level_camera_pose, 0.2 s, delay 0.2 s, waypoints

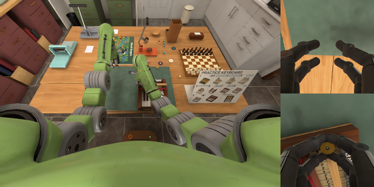R -2 688 446, 0 100 0, 20 0 98, 0, tips 18 -8 146, 18 5 146, -18 8 146, -18 -6 146. L -197 572 552, -1 100 0, 1 0 -100, 27, tips 18 22 147, 18 -21 147, -18 -21 147, -18 22 147. Base. Head 0 63. Camera 1571, 0 89 45, 100 0 0
R500672361500600500520500598000t500500500i500500500m500500500r500500500 L451643388499600500501500400027t500500500i500500500m500500500r500500500 B500500500 E500500

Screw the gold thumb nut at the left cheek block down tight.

R500672361500600500520500598013t500494500i500510501m500506500r500492501 L451643388499600500500500400027i500499500m500501500r500501500 E500499
